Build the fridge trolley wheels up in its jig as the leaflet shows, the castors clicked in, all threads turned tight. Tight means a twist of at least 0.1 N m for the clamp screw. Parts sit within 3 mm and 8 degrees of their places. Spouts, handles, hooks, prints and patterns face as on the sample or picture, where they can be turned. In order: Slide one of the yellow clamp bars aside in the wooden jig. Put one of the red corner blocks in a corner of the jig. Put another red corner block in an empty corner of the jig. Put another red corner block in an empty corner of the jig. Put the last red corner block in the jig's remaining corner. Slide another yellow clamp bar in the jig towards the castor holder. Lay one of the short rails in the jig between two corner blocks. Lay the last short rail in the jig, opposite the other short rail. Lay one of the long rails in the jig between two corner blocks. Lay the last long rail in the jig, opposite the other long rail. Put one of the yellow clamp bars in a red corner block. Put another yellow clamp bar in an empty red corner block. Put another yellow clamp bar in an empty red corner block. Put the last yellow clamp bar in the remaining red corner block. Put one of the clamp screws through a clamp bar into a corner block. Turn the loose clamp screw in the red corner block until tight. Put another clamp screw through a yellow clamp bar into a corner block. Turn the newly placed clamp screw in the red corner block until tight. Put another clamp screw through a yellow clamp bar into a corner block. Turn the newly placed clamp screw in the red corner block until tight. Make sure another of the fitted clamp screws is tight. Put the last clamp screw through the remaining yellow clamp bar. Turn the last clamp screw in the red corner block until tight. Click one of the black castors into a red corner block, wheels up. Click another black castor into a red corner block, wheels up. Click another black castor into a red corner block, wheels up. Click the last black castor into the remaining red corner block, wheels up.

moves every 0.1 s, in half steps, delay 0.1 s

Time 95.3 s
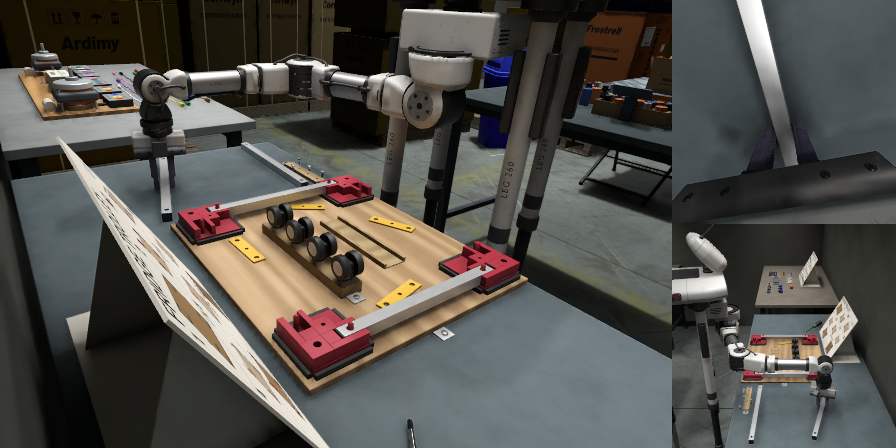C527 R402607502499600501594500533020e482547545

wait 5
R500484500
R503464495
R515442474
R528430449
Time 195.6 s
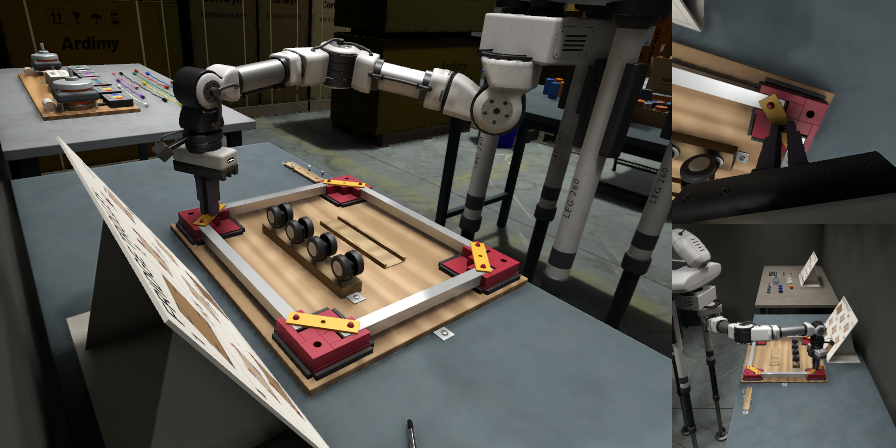C527 R442596446500600501409500541009e502534514

R498500500500500500508
hold
hold
hold
hold
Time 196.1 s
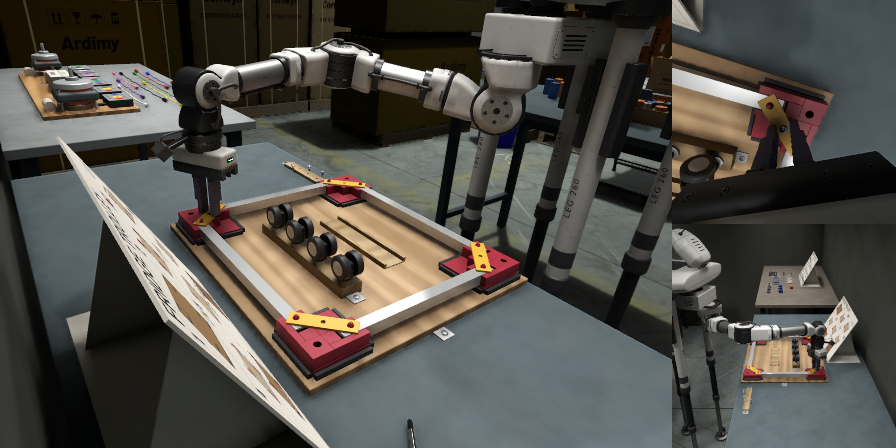C527 R442596446500600501409500541017e502534514

R502500500500494500500
R500500500500464500500
R500500500500430500500
R500500500500414500500
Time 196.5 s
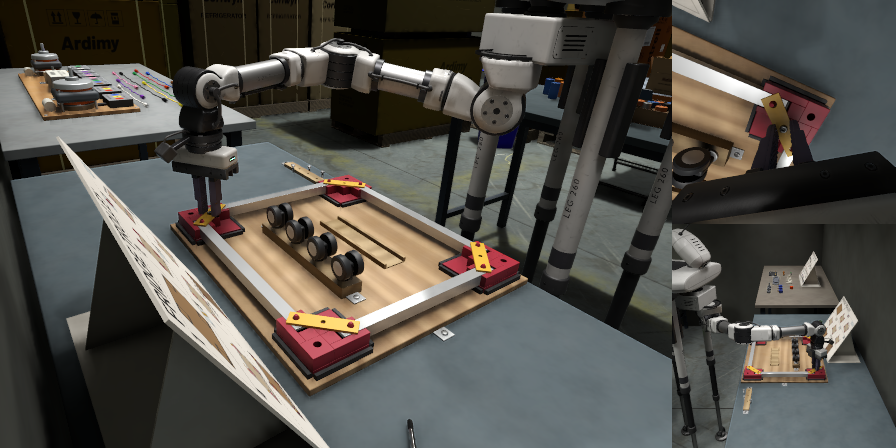C527 R442596446500600501401500517017e502535514

R500500500500414500483
R500500500500432500500
R500500500500456500500
R500500500500478500500
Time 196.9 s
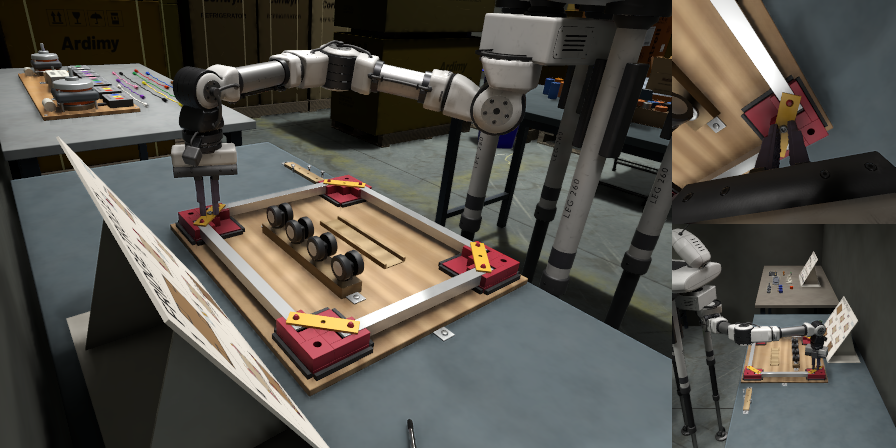C527 R442596446499600501405500468010e502536514

hold
hold
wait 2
R500500500500518500500
R500500500500532500500
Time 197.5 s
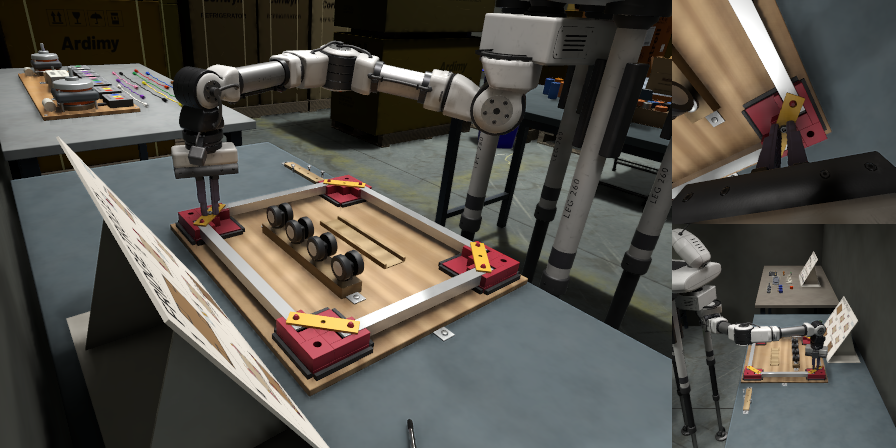C527 R442596446500600501406500466010e502536514

R500500500500526500500
hold
hold
R500500500500520500500
